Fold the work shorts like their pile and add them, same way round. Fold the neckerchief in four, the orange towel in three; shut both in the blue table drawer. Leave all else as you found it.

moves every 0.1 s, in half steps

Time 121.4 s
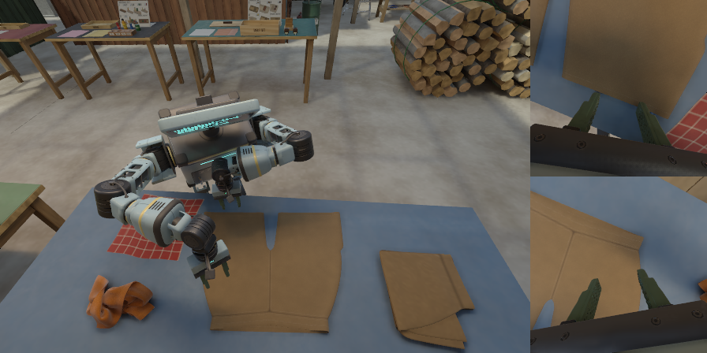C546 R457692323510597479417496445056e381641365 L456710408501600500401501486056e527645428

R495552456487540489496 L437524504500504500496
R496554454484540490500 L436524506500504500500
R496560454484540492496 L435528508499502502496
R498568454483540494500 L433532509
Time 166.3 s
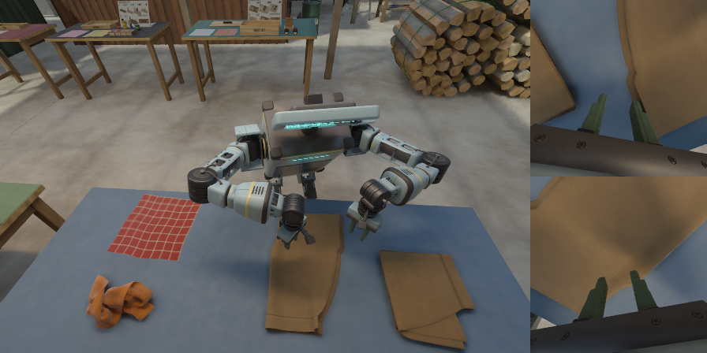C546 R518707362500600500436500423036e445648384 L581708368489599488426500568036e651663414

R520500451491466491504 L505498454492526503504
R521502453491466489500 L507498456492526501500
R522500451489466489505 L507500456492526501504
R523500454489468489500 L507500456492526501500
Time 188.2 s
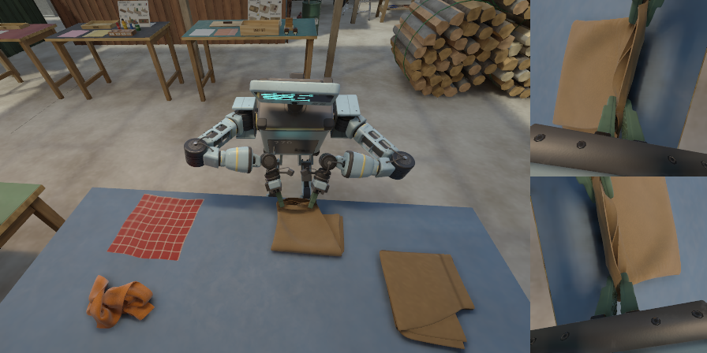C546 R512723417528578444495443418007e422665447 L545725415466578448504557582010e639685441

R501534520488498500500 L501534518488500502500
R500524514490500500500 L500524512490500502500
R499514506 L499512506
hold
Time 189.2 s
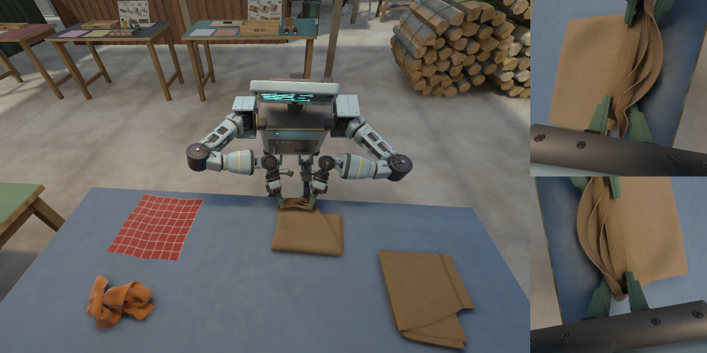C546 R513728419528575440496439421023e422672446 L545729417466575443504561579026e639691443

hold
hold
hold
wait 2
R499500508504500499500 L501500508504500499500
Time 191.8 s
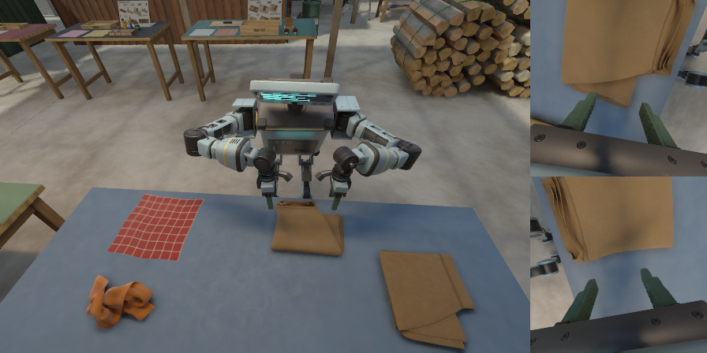C546 R500702408509599487495487401066e425651447 L564703404490599488506513599066e638668438

R489496431503502506503 L519496428503498493503
R489498431503502506500 L517498428503500495500
R491500433505500503500 L515496431503500495500
R495500444503500504500 L511496444501498496500
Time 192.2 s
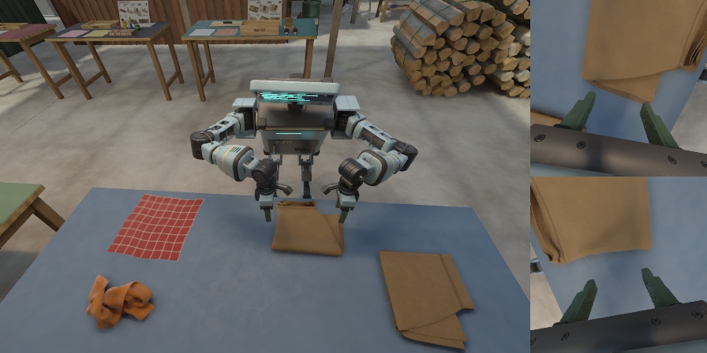C546 R497701391506599491495491401069e433652443 L569702387494599491506509599069e632667435

R498500460 L508498458502498498500
R499498480500500502500 L505498479
L501500494
hold
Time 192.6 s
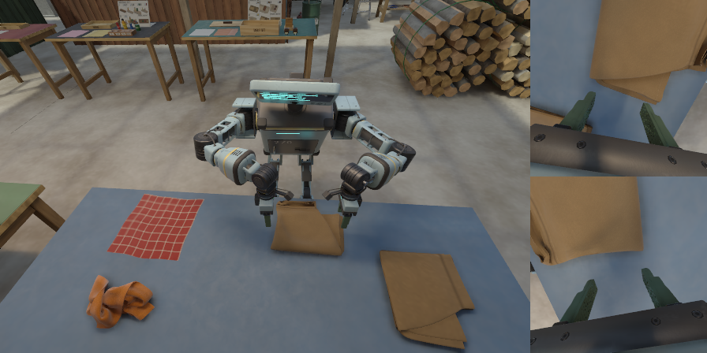C546 R497701387505600491495491400069e436653441 L570702383494600492505508599069e629667434

hold
R503508491 L499506492501500496500
R507516483504500497500 L495514483503500493500
R512526474507500495500 L490524473504500489500
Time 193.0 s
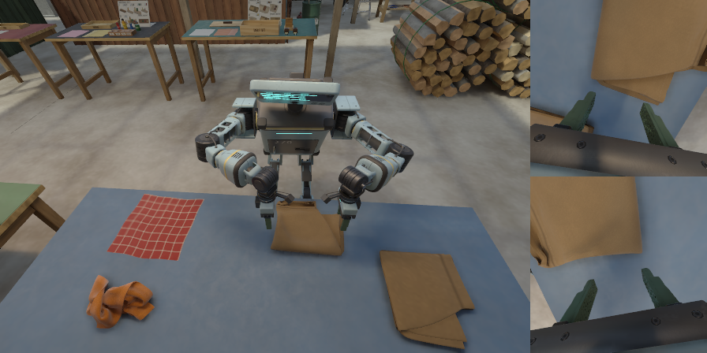C546 R498703385506600493495493400069e438654440 L569704381498600493506507600069e627667433

R515534467507500495497 L489532467506500485497
R517538465507500495500 L489534467508498485500
R519540467507500495500 L487536470508498485500
R520542473509500494500 L487540472508500485500
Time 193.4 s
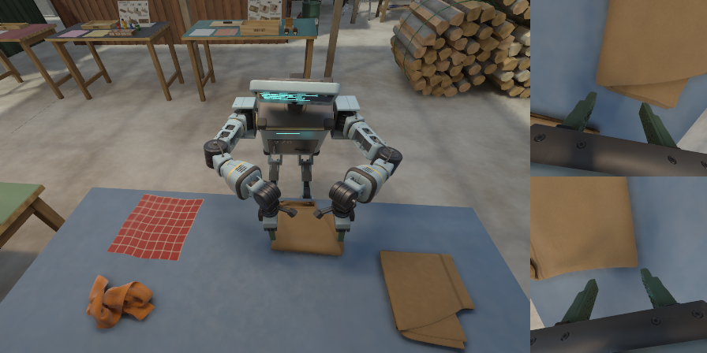C546 R502712377510600499495500400066e446659437 L566713374509600500506500600066e615668429

R521544476509500494500 L488544474508500485500
R519546481507500495500 L488546478506500485500
R520548485507500495497 L487546482506500485497
R520548489507502493500 L486548486506500485500
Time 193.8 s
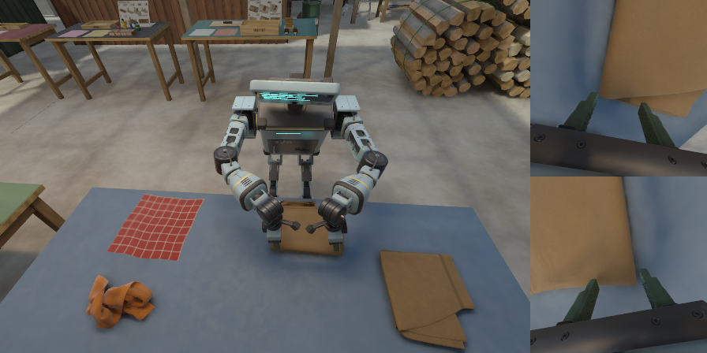C546 R506722373514599506494507400063e455666434 L564723370521598506505493600063e602671426

R519548491507502493500 L484546490506500487500
R513540494505500495500 L489538494505500491500
R512528496503500495500 L493528497503500493500
R506512499502500498500 L496514499
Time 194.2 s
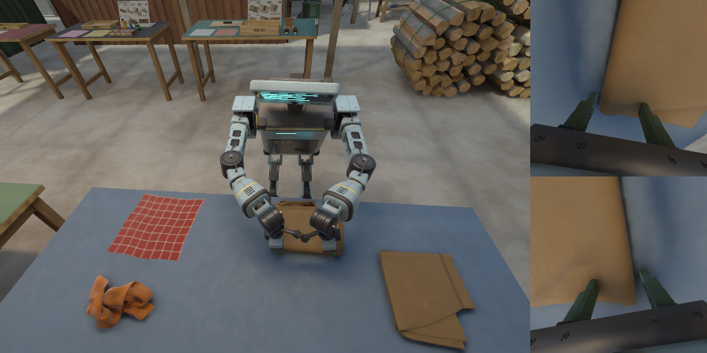C546 R509729372518598510494511401063e461672433 L562730369527596509505489599063e591674426

R502502500 L496504501
hold
hold
hold
hold
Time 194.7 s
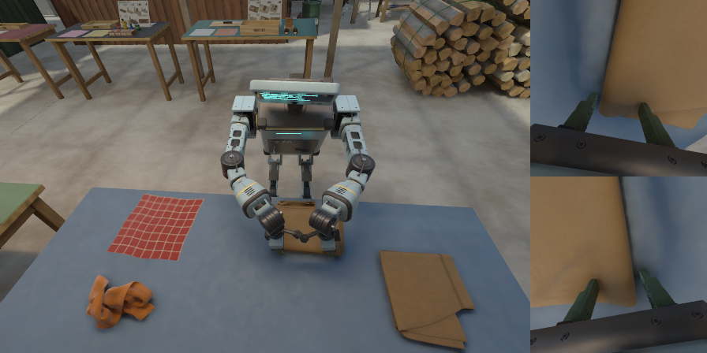C546 R509729372518598510494511401063e461672433 L561731369527596509505489599063e591675426

L500500498
R500500498
hold
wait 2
R500502500 L500502500
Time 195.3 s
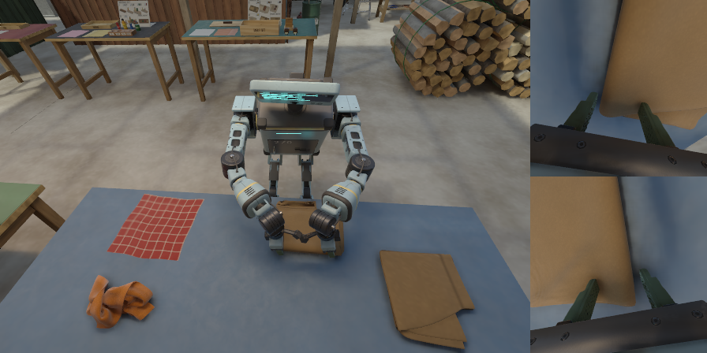C546 R509729372518598510494511401063e461672433 L561731368527596509505489599063e590675426

R500506500 L502506500
R502508502 L502508500
R502508502 L502508502
R502506500 L502506502
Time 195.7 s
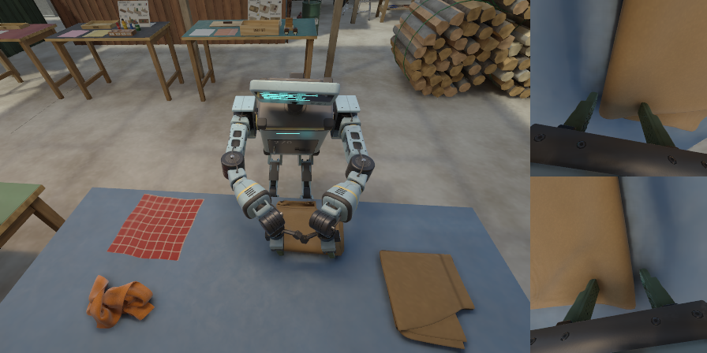C546 R510731372518598510494511401063e462673433 L562732369527596509505489599063e591675426

R502508500 L502506500
R502508502 L502508500
R500508502 L502508500
R500506500 L502508500
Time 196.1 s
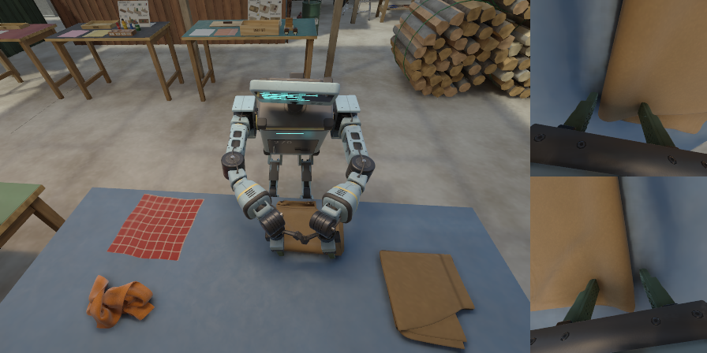C546 R510732372518598510494511401063e462674433 L562734369527596509505489599063e591676426

R502506500 L502508500
R502508500 L502508500
L502508500
hold
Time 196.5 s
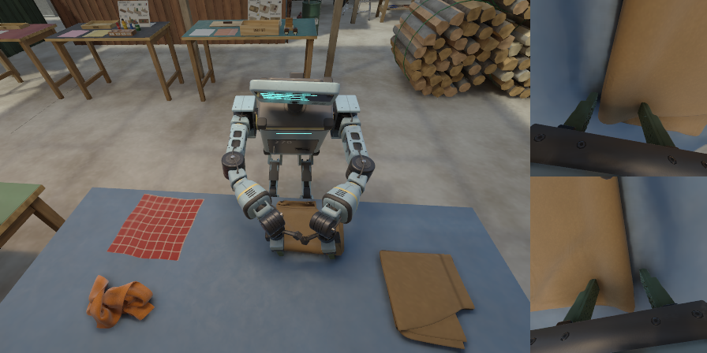C546 R510732372518598510494511401063e462674433 L562735369527596509505489599063e591677426

L502506500
hold
hold
L502504500500502500500
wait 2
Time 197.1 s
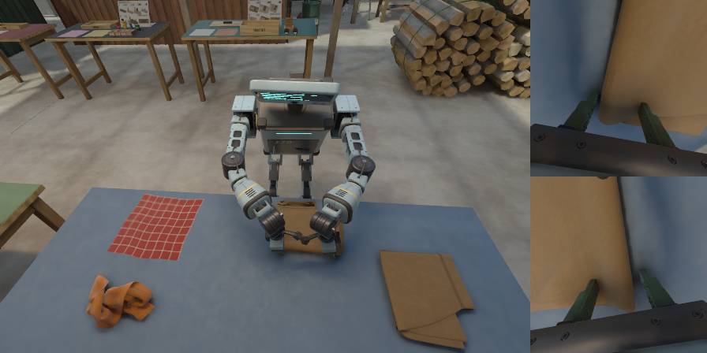C546 R510732372518598510494511401063e462674433 L562735369527596509505489599063e592677426

L502504500500500500500
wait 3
R502508502500500500495 L500504500500500500495
R501508506 L501504504
R502506510502500500495 L501504508502500500495
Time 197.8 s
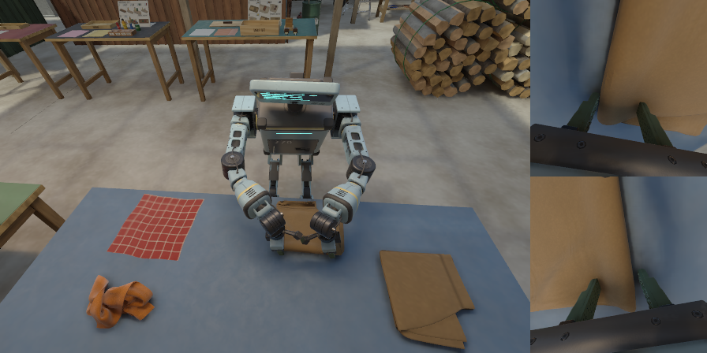C546 R510732373518598509494511401058e461674433 L562735369527596509505489599058e592677426

R501506508502500500495 L501504508502500500495
R501506508502500500495 L503506508502500500495
R502506510502500500495 L504506510504500499495
R502506510502500500495 L504506510506498499495
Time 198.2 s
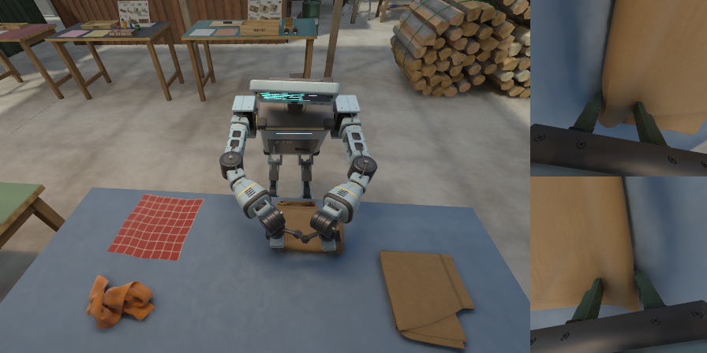C546 R510732374518598511494512401047e460674433 L563735371527596511505487599048e593677426

R502506510502498500495 L502508510506498499495
R502506510502498500495 L502506510504498499495
R502506510502500500495 L502506510504500499495
R500506510502500500495 L502506510504500499495
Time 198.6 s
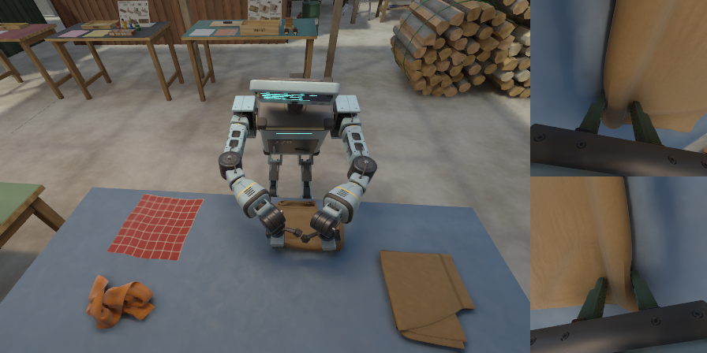C546 R510732376518598512495513401037e458674434 L563735373527595514504484599039e593678426

R500506510502500500495 L502506510502500500495
R499506508502500500495 L503506508502500500495
R501508506500500500495 L503506506502500500495
R500508502500500500495 L503508504500500498495
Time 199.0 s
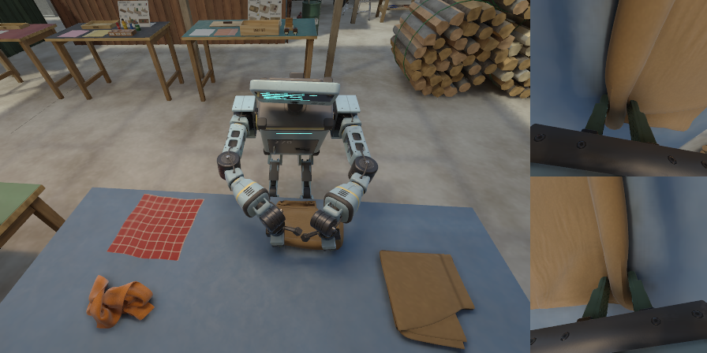C546 R510732378519597513495514401029e457674434 L563735374527595516504482598030e595678426

R498508500500500500495 L502508502500500498495
L502508500500500500495
R498510502500500502495
L502508498500500500495
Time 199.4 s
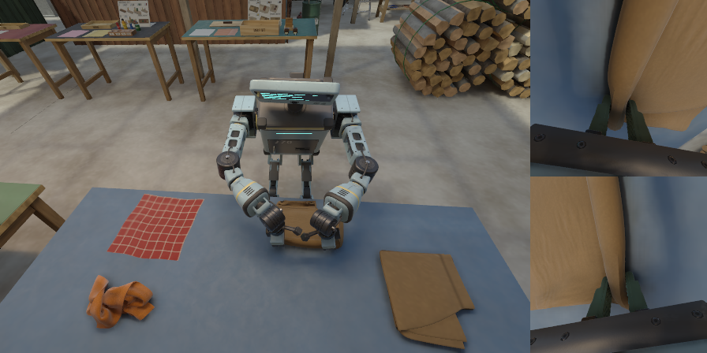C546 R510732378519597512495514401021e457674434 L563735375527595516504483598024e595678426

R498510500502500502495
L504510497500500498495
R498510500500500500495
L502508498500500500495
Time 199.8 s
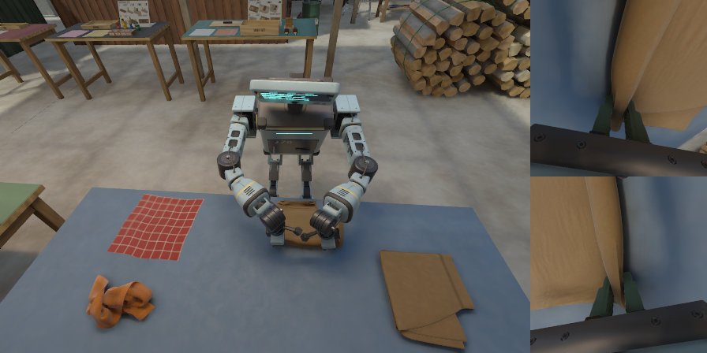C546 R510732378519597513495514401015e457674434 L563735375527595516504482598018e594678426

R498510500502500502495
R498510502502500502500 L504510497500500498495
R498510502500500500496
L502508498498500500495
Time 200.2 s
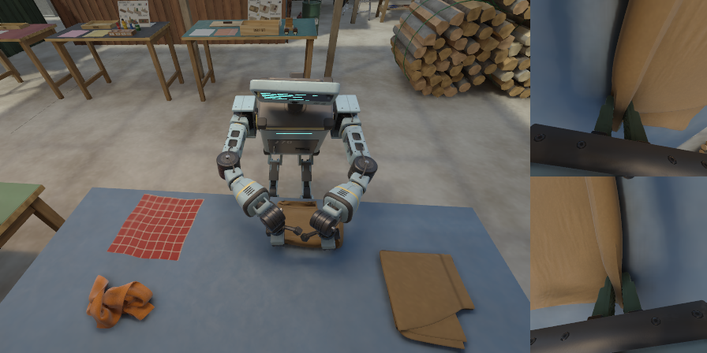C546 R511731378519597512495514401011e457674434 L563735375527595516504482598015e594678426

hold
R498510500502498502500
R498510500502498502497 L504508499500500498500
hold
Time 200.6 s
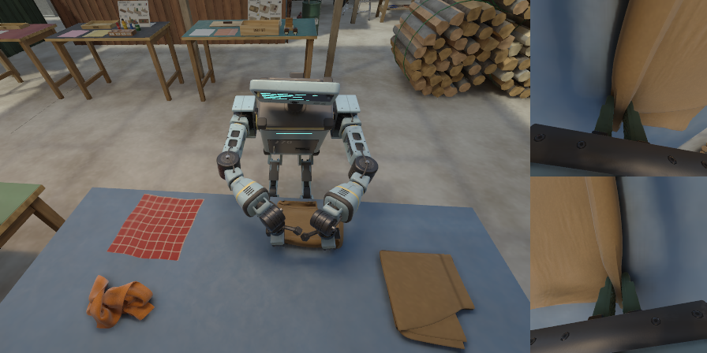C546 R511731378519597513495514401010e457674434 L563735375526595516504483598015e595678426

R498510502500500502497 L502508498500500500505
hold
hold
hold
hold
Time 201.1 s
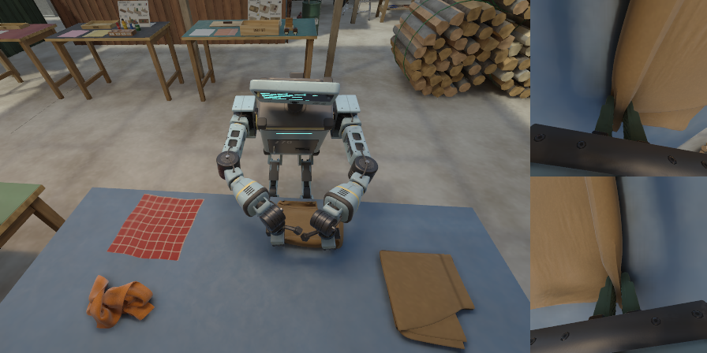C546 R511731378519597512495514401010e457674434 L563734375526595516504482598014e594678426

R499496504504500501500 L503494504500500498500
R498480511506500501500 L504476512502502498500
R499460518508500501497 L505454519504502499505e522468499
R500440524508500501500 L504436528504502499505e528446500
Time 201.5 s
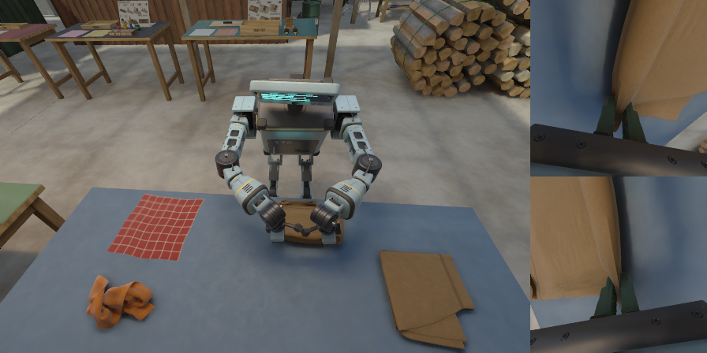C546 R511725381518597517495518402008e456671434 L563727377527595517505481598012e597675426

R501430530508500501500 L506430536504502499500e531440501
R501432532508500501500 L506432540506500499505e529440505
R501436534506500499500 L507436543e525432506
R500440538504500499500 L506440548506500497500
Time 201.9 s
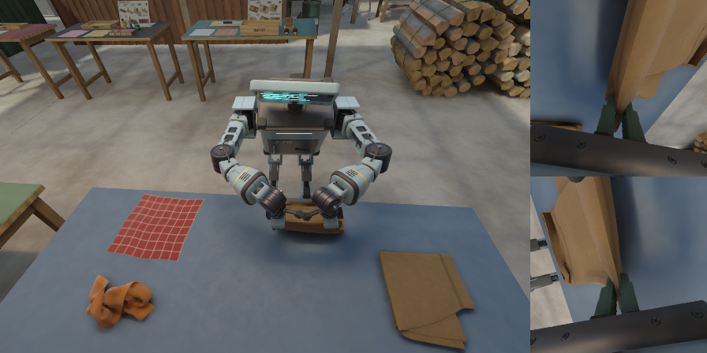C546 R511710388519596521495522403008e452664435 L564712386527594519505479598011e604661427

R498438541504500499500 L506440552
R499442545506500501500 L508446551506500499500
R503438544 L509440545506498499500e514404526
R505436544504502499500 L510440539506500497500e503386532
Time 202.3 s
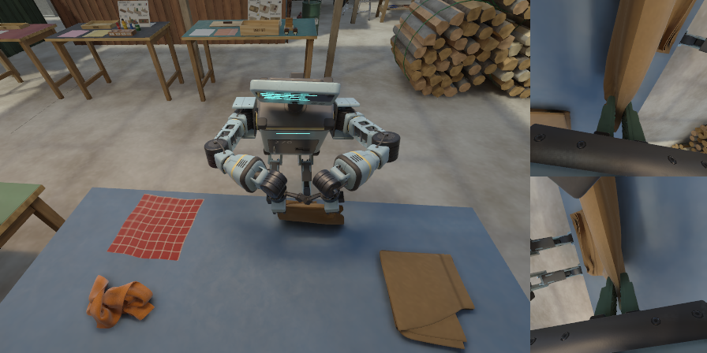C546 R512698398518595524495525403008e447658436 L564700396528593522506475597011e609650430

R505434544506508499500 L509430529504504497500e498414529
R510430539506512499500 L508430515504510499500e499448520
R514434536504516499500 L511436506506514499500e496466515
R516432534504518499500 L512432502506516497500e494470513
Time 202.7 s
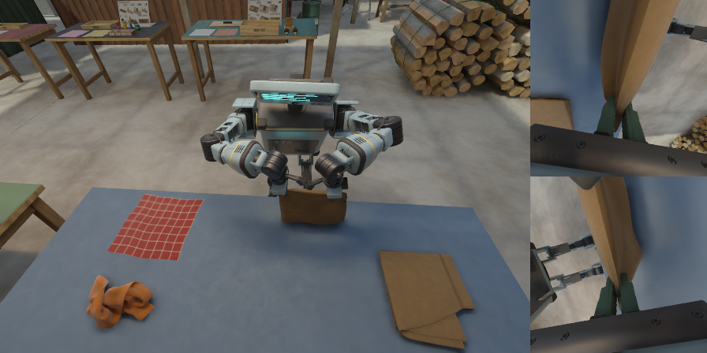C546 R515683406521595524486528405008e445651438 L566685399530593522514473595011e609636435

R518432536504520499500 L512432502506518497500e489460518
R522434535504520499500 L514434502506520497500e489456522
R526446538506524499500 L518446499506524497500e491464518
R530460538508528499500 L521460493508528497500e492472515
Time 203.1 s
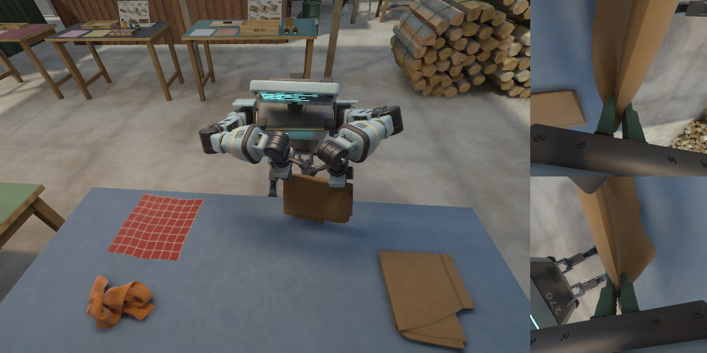C546 R519671413525594524473530409008e445644440 L569673399534592520527470591011e607627439

R534474533506530497500 L520474487508528497500e490478512
R537482529505532495500 L520482483507530495500e489484510
R544486523505532495500 L521486476505530495500e489488506
R550490520506530497500 L522488472505530495500e490494502
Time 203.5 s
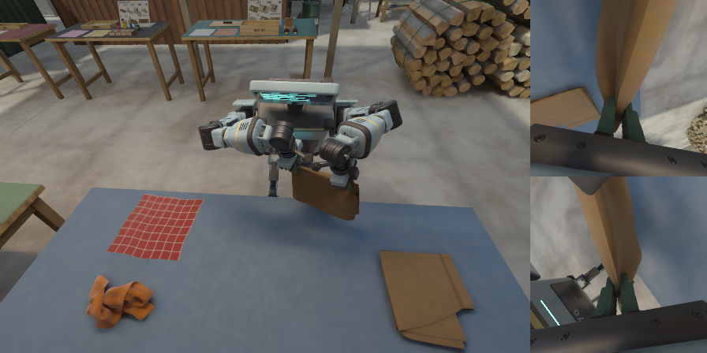C546 R527667420532592521454535418007e445641442 L573669395540590516546465582011e605624441

R553492518506530497500 L523490468507530495500e490498500
R557492515505532495500 L521492466507530495500e489502498
R557494513505532495500 L517494467505530495500e491502497
R557496513505530495500 L515494469505530495500
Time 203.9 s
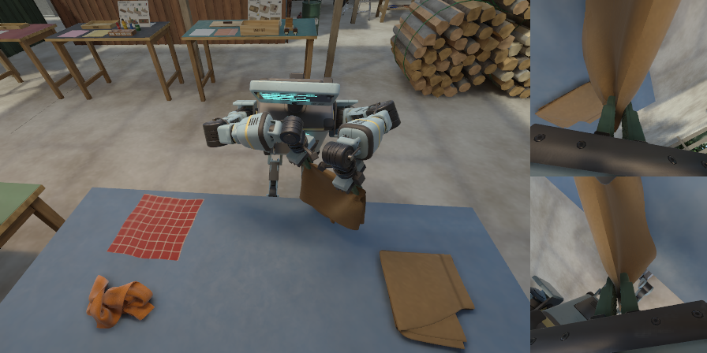C546 R540665423540590516436540435007e450637442 L578667388546588509564460566011e603624441

R558496511505530495500 L514496473505532495500
R556498509505532493500 L512498476505532495500
R556498507503532493500e521480507 L512498476505530493500
R554498506503530493500e523480506 L509498478505530491500
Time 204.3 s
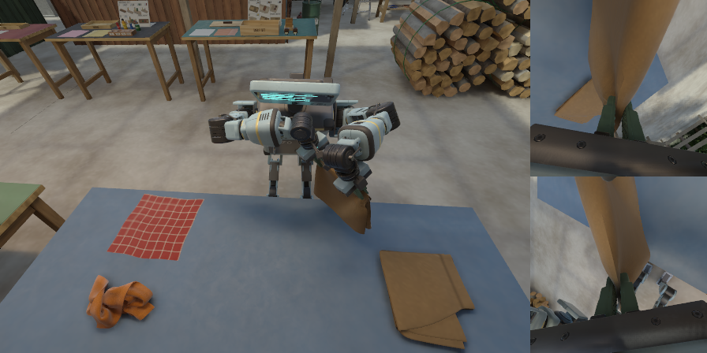C546 R551665425545589510425544450007e455634442 L581667383550586502574456550011e603625440

R556500505503530491500e525480506 L507498481505530491500
R555500503503530491500 L509500480503530493500
R557500503503530493500 L509502480503530493500
R557502501503532493500 L507502481505530493500
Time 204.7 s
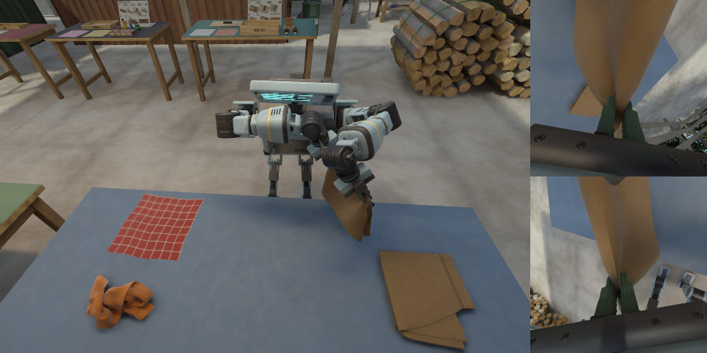C546 R563665426551586501419549469007e462630444 L582667378554583491581450531011e604624440

R557504501503532491500 L503502481505530491500e503496504
R554504497501530492500 L501504484503530491500e507494505
R546502497501524494500 L500502488503524493505e507496503
R532502499501516496500 L503502491502516498500
